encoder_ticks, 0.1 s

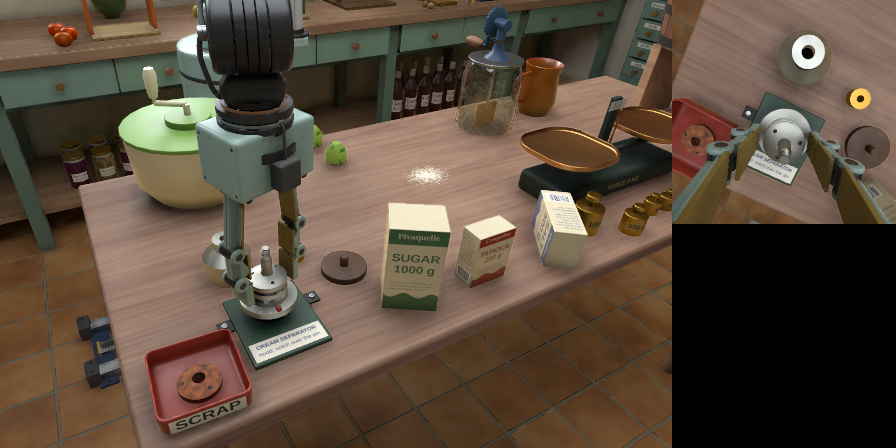R joints 16 51 84 0 46 -34, 890 -251 78, 0 0 -100, -31 95 0, 71. Torso joints 149. Camera 1420 -435 555, -72 40 -57, 48 88 2
2232,2624,3003,2045,2567,1661,71,149

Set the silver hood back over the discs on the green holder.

2232,2617,3003,2045,2573,1661,71,149
